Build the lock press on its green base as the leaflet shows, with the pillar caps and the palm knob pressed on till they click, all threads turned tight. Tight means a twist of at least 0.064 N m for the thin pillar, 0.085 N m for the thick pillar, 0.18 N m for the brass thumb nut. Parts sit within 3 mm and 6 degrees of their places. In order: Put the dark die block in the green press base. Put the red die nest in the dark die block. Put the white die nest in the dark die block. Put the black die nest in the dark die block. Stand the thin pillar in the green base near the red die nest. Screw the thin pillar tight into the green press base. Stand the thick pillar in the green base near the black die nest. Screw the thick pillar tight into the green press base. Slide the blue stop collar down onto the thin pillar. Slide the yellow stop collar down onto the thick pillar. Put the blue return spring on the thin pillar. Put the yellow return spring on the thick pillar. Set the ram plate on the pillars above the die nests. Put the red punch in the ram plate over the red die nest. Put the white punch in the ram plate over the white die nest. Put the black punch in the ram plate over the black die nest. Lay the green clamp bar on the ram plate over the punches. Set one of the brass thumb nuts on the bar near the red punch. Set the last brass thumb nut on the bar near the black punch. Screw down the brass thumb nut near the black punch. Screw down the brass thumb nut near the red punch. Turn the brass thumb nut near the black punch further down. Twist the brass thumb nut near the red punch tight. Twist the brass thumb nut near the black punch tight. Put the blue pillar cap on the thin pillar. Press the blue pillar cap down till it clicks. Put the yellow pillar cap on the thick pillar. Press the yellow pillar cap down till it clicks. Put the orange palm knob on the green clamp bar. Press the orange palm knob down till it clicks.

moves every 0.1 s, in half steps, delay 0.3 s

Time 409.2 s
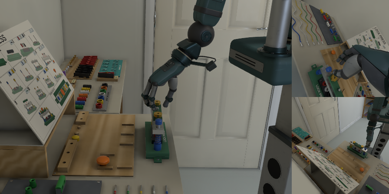C522 R509597475493599511410498457028t515525624i524568626m506569625e565462493

R500504500495510496500
R499506502495510496500m500499500
R499508502495510496500
R499512502495510496500
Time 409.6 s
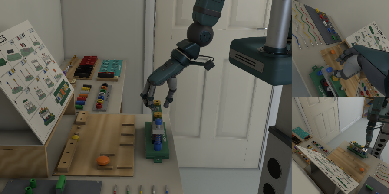C522 R509598475496600507407498464030t515524624i524569626m506570625e565462493

R499514502494508498500
R499516502496506499500
R499518502496504499500
R500516500
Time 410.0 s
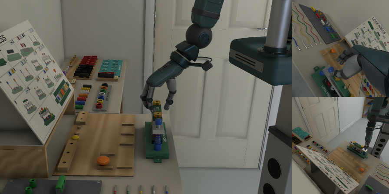C522 R509600475499600502404500471030t515524624i524569626m506569625e563464493

R500512500498502499500
R500506500
R500502500500500500500
hold
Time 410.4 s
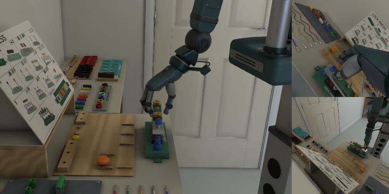C522 R508603475500600500403500474030t515524624i524569626m506569625e560466493

hold
R517502505
R533506510
R529512508
R517518505
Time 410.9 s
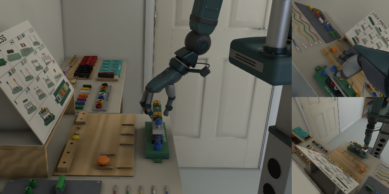C522 R508604475500600500403500475030t515524624i524569626m506569625e559467492

R506520502
R502520501
R504526501m500501501
R504530501m500502501
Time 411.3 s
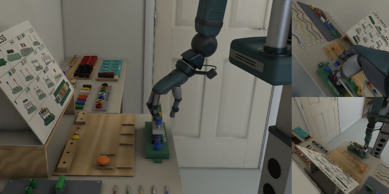C522 R514606477500600500403500475030t515524624i524569626m506569625e559468492

R506530502
R505526504m500504502
R505508504i501503502m501505502
R501490502i501504502m501505503
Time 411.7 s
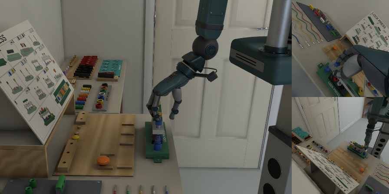C522 R513607476497600499403497475028t515524624i523567624m506567624e557469492

R484490497m501505502
R467498492i500501500m500501500
R475516493i500499500m500498499
R488526497
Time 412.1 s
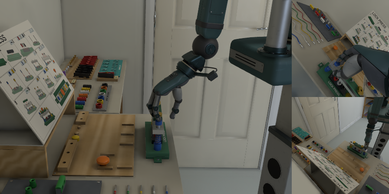C522 R513607476499600500403499475031t515524624i524570626m507570626e558468492

R498518499
hold
R502500501
Ri500500499
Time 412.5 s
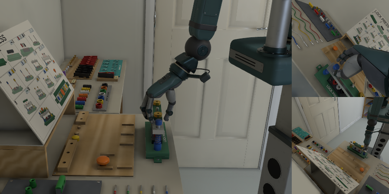C522 R509609475500600500403500475031t515524624i524570626m507570626e556471491

Rt500505500i500493499m500494500
hold
Rt500505500i500495500m499494500
Rt500505500i500496500m499494500
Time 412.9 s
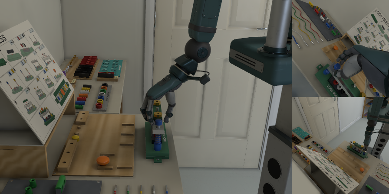C522 R509610475500600500403500475030t515524624i524569625m507569625e555471491

Rt500504500i500496500m500494500
Rt500504500i500495500m500494500
Rt500501500i500499500m500498499
Rt500506498i499499499m500497498
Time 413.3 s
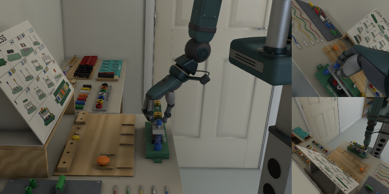C522 R509610475500600500403500475017t515530625i524562625m506562626e555471491

Rt501511497i499497499m500495497
Rt501514496i498494498m500493497
Rm499492497
R500498500t501513496
R500494500
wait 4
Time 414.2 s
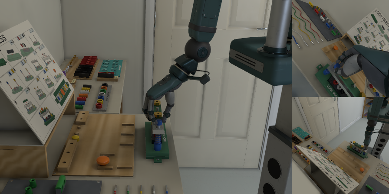C522 R509610475500600500403500475013t515532624i523561625m506560626e556471491

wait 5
Rt501507498i500497499m500496498
Rt500501500i500500501m500499500
Rt500498500i500502500m500502500
Rt500496500i500504500m500504500
Rt500494499i500507499m500508499
hold
Rt500497500i500503500
Rm501501500
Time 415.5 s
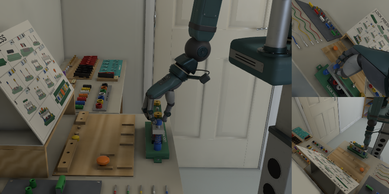C522 R509609475500600500403500475020t515529625i524564626m506563626e556471491

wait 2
R496490501
R488474505502500501500
R466468511504498501500
R437476517507496504500
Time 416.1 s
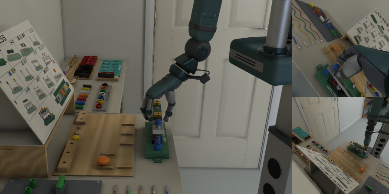C522 R509609475500600500403500475029t515525624i524568625m507569625e556471491

R415488521511494505500
R407498525511494505500
R416504523512494503500
R436510519510494503500
